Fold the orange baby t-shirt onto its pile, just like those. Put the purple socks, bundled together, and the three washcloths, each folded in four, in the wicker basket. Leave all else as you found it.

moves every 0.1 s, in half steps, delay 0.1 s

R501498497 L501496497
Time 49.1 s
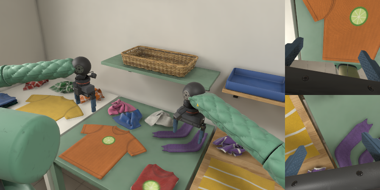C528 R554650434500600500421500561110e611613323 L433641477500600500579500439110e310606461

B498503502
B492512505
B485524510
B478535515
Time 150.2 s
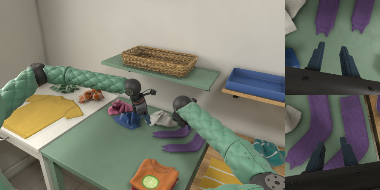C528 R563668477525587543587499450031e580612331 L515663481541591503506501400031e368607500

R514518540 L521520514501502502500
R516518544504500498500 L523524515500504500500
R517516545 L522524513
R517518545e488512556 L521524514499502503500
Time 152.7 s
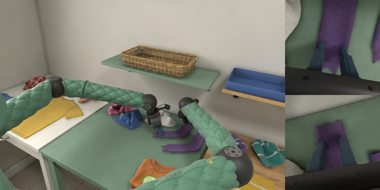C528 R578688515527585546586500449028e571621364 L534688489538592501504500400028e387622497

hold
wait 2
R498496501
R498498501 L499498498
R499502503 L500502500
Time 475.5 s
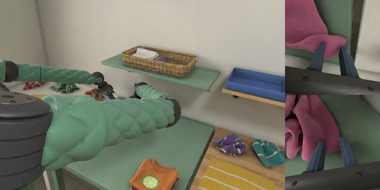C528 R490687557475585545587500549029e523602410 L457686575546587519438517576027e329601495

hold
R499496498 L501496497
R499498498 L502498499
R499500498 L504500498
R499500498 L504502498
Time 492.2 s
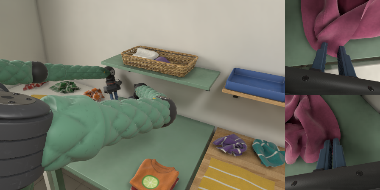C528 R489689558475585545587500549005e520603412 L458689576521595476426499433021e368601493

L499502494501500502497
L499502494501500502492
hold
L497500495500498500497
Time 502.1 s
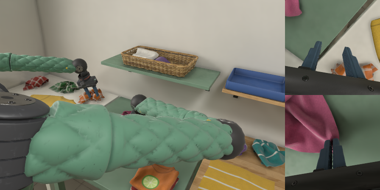C528 R506682492512593534587506451004e562599367 L428659541528595512405526516043e294587491

R479498455495526503500 L485488470505510504500e498494501
R474500453496526502500 L485488467505510504500e499488503
R471500452497526504500 L485486467503510505500e501494502
R472498454497524504500 L485486467501510506500e500500500
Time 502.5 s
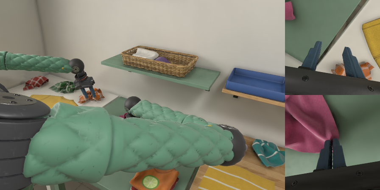C528 R500682482516594529576507435004e562602364 L425657535526596513405522524043e290584490

R469498453496524502500 L487488466502510508500e504496503
R466500450496526502500 L489486465502512508500
R464500451496526502500 L489488465501512506500
R464500451498526501500e488520506 L490488467499510507500
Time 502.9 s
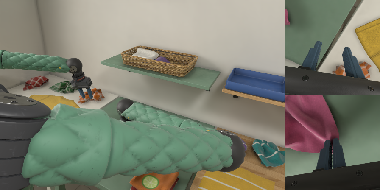C528 R493682472520595523562506422004e561606363 L422655528522597512407517532043e288582490

R464500456498524501500e488518506 L491488469499510507500
R468500460498520501500e488518506 L493488472499510507500
R476500470498516501500 L494490479500506504500
R485498479500510500500 L496494484499504503500
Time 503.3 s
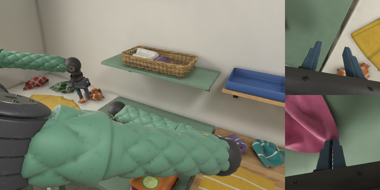C528 R487683464523595519550506413004e559609362 L420653523518598510408513537043e287581490

R492498488500506500500 L497496490
R497498495
hold
hold
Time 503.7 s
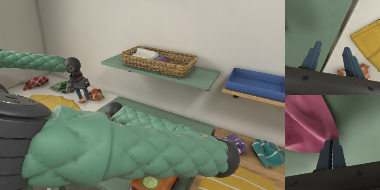C528 R485683463523595519547506412004e559610363 L420653522518598510409513538043e287581490

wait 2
R497498495 L500496496501504502500
R494498492499502503500 L498498492501508502500
R487498488499504503500 L496498488504512503500
R485498488499506503500 L495498487504518503500
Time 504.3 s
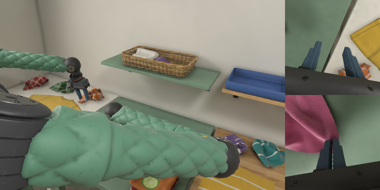C528 R484683462522596518546506411004e558611362 L419653521517598510411511543043e287581489

R478498487497508504500 L494498483503522505500
R473498487498508505500 L491500482503524505500
R469498489498508505500 L490500480503524505500
R469498489498510505500 L491498478502524504500
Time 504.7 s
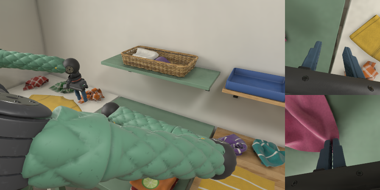C528 R478683460520597515541506409004e556614363 L417654518515598509419507558043e286580489

R465500489496510506500 L490498476502526504500
R465502489496508506500 L488500477502524504500
R464500491498510505500 L488500477500524504500
R465500493498510505500e480514522 L487500475500524504500
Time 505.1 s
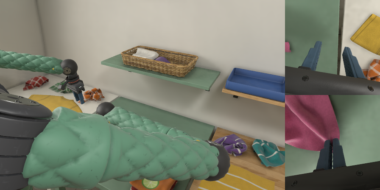C528 R471684458517598512534506406004e553618366 L415654513514599507431505572043e284579488

R462502492496510506500 L486500473502526504500
R459502494496510506500 L486500473502526504500
R453502497496510506500 L485498472499526503500
R454504499498510505500 L486498469499524503497
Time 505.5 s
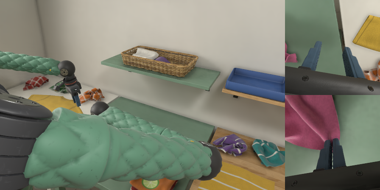C528 R463684458514599509527505404004e550620368 L412655509513599506444503583043e282579487

R451504500498512505500 L485500467499524503500e493492499
R449506501496512506500 L483500466499524503500
R450506503496510506500 L484498468500522500500
R456506502498510505500 L486500473500520500500
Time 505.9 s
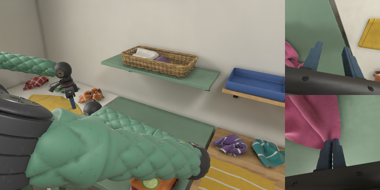C528 R451686459510599505518503402004e542627374 L408656501513599503462502592040e278577485

R465502502497508504500 L491498478498516501500
R478502500 L494498483498510501500
R488500499499502503500
hold
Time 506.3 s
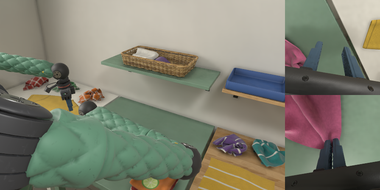C528 R445687459508600503514502401004e538630376 L406656498513599501470503595040e276577485

L501496497
hold
hold
R501498497502500499518
hold
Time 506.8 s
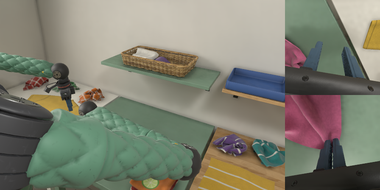C528 R446687459507600503514502401004e538630376 L406656498513599501469503595040e276577485

R501496497500500500500
hold
hold
R499498498
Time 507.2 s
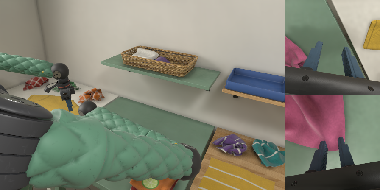C528 R446687459508600503514502401022e538629376 L406656498513599501469503595040e276577485

hold
hold
hold
R503488496500500500503 L504498491501504502500
R505476497500500500507 L509502482501506502500
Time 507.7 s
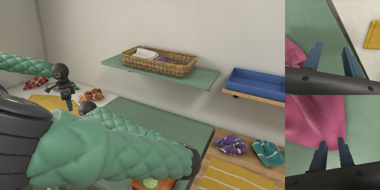C528 R446687459508600503514502401022e538629376 L406656498512599501470503595040e276577485

R510464497e509480509 L517506471501508502500
R513458495 L520508465502510504500
R521462496498500501500 L526510460500510504500
R526474498498500501505 L530512458499508503500
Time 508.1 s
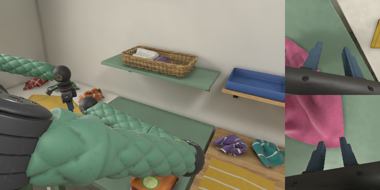C528 R448680459508600503514502401029e540626377 L410658493510599501476502597040e280578486

R529480499 L533514459501508502500
R531484500499502503500 L533514459501508502500
R537488501 L533512459501508502500
R542488503499502503503 L534512458501508502500e549516517
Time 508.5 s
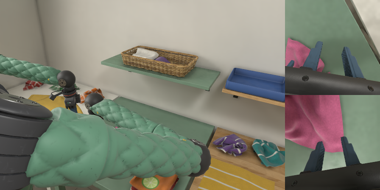C528 R455676460506600502513501401034e545623373 L417662483509600500482501598040e289583490

R547488503 L535514459501508502500
R547490505 L535514462501506502500
R554492508499502503500 L534514460501506502500
R557492511 L535512462501506502500
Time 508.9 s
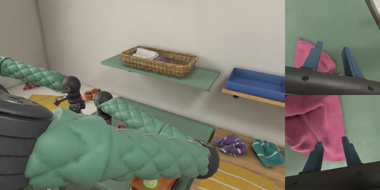C528 R466675461505600501512501401037e550620369 L425665475507600500487501599040e298587493

R564492510499502503500 L537514463501506502500
R566492511499502503503 L535514464
R569494512499502503500 L536514466500504500500e552518509
R572494513499502503500 L537514467500504500500
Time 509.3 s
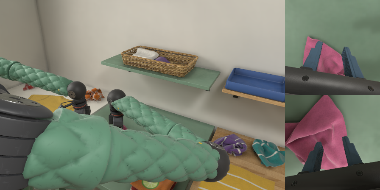C528 R480674464503600500510500401040e555617363 L432669468506600500491500600040e308591495

R570494514499502503500 L536512470
R562496511499504503500 L529510474
R547498509 L524508481
R535498507501502502500e507490496 L516504487
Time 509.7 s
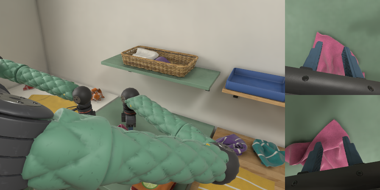C528 R492673467501600500508500400040e558614360 L438672463506600500492500600040e315594495

R517496503 L507500492
hold
L499498498
hold
hold
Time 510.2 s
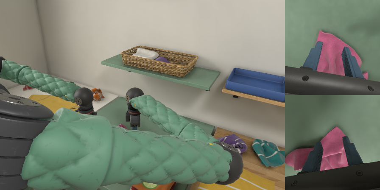C528 R495673468500600500508500400040e559612359 L440672462506600500492500600040e317595496

hold
hold
L499498498
R499498498
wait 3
R499498498498494501500 L501500497500502500500
R496498497499488503500 L503500496500504500500
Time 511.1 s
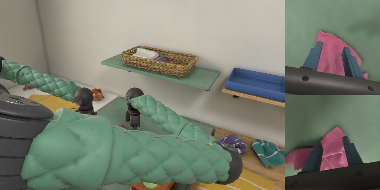C528 R495674468500600499510499400040e559612359 L440673462506600500492500600040e317595496

R495500498497482504500 L506502495502506499500
R494504496496476506500 L508506494501508497500
R492510497496472506500 L508512494501510497500
R492516497498470505500 L508518494501510497500
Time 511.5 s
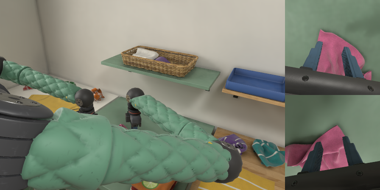C528 R494675468496600497526498403040e559612360 L442674462508600500498500600040e319596495

R489518497498470505500 L508522494500508500500
R491522496498472505500 L508526494500506500500
R492524497500476504500 L508528494
R494526496502478504500 L508528494501502497500
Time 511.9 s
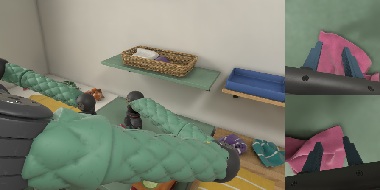C528 R492680467494600495544498410040e558613361 L443680461508600500502500600040e320598495

R494528496501480502500 L506528495e515510499
R494528496501484502500 L503528496e513512498
R495524498503490501500 L503524496500500500500
R496516497502494499500 L502518495
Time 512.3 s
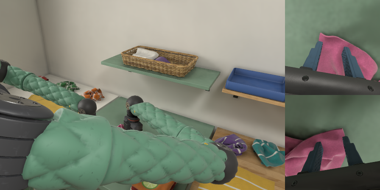C528 R491687467493600495556500417040e557615361 L445687460509600500503500600040e322602494

R498506496500496500500
L499500498
R499498498
hold
L499498498
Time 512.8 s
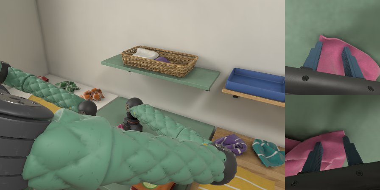C528 R491688467493600495557500418040e557616361 L445688460509600500503500600040e323602494

R499500498 L499500498
R499502498 L499502498
R499504498 L501504497
R499502498 L501504497
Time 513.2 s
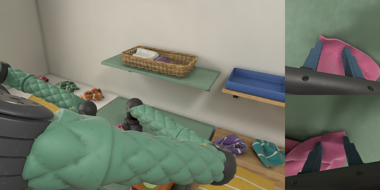C528 R491689467493600495557500418040e556616361 L445689460509600500503500600040e323603494

R498504496
R498504496 L499500498
R499504498 L499502498
R499502498 L499504498
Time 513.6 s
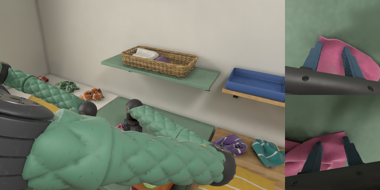C528 R491690467493600495557500418040e556617361 L445690460509600500503500600040e323603494

R499504498
L502502499
hold
L499502498
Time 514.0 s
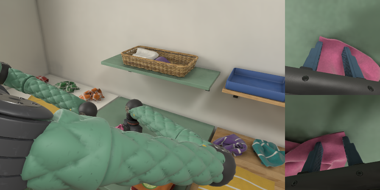C528 R491690467493600495557500418040e556617361 L445690460509600500503500600040e323603494

L499502498
hold
R499502498500500500492 L499502498500500500492
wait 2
R500502496500500500497 L499502498500500500497
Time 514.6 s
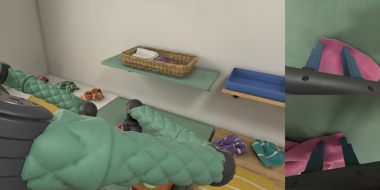C528 R491690467493600495557500418032e556617361 L445690460509600500503500600032e323603494

hold
R499504498
R499504498500500500493 L499502498500500500493
hold
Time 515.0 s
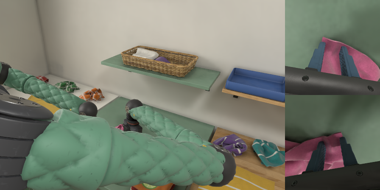C528 R491690467493600495557500418023e556617361 L445690460509600500503500600023e323603494

R500502496499500498497 L499504498500500500497
hold
R501502497498500501493 L498502496500500500493
R501504497
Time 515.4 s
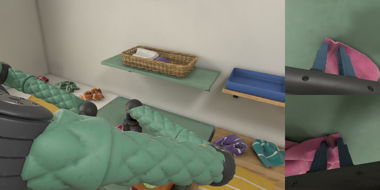C528 R491690467493600495557500418013e556617361 L445690460509600500503500600013e323603494

R501504497500500500493 L498502496500500500493
R501504497500500500493 L499504498500500500493
hold
R500502496 L498502496
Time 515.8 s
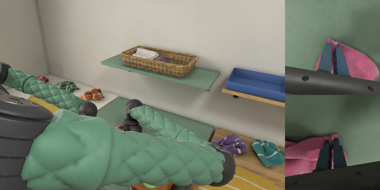C528 R491690467493600495557500418006e556617361 L445690460509600500503500600006e323603494

hold
R501504497499500498490 L499502498500500500490
hold
R501504497500500500500 L498504496
hold
